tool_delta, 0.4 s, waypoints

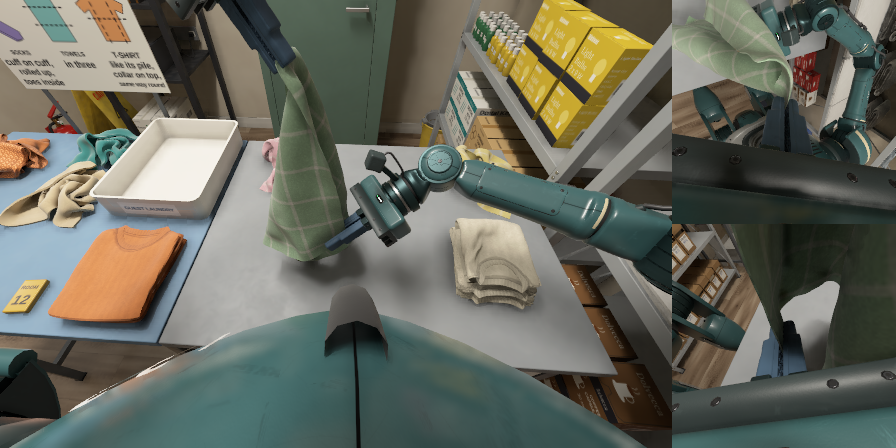R -7 383 271, -81 50 -31, -36 0 93, 2. L -59 108 307, 55 80 -24, 75 -60 -28, 2. Base. Head 3 51. Camera 1350, 0 78 63, 100 0 0

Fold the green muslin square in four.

R511504486497492503498 L500491486499502488499 B500500500
